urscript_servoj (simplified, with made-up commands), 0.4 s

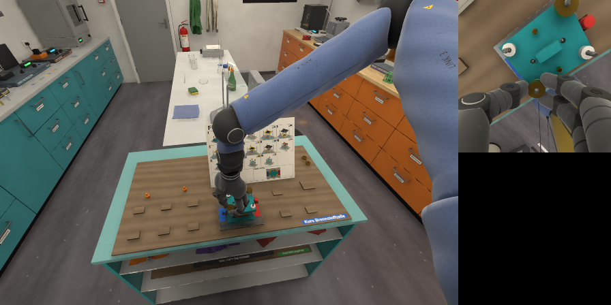R joints 110 20 -122 130 -60 -1 -42, 535 -36 130, 0 0 -100, -56 -83 0, 12, tips 0 -19 177, 15 17 178, -15 16 178. Torso joints 777. Base. Head -4 42. Camera 141 -9 760, 74 -5 -67, -6 -100 0
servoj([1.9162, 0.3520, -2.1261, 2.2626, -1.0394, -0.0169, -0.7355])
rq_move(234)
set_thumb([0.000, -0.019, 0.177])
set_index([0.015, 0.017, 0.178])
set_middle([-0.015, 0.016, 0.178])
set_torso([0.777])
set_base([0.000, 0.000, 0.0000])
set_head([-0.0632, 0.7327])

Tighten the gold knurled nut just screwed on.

servoj([1.8846, 0.3689, -2.0919, 2.2644, -1.0835, -0.0355, 0.0514])
rq_move(255)
set_thumb([0.000, 0.002, 0.168])
set_index([0.015, 0.004, 0.173])
set_middle([-0.015, 0.003, 0.173])
set_torso([0.779])
set_base([0.000, 0.000, 0.0002])
set_head([-0.0657, 0.7327])
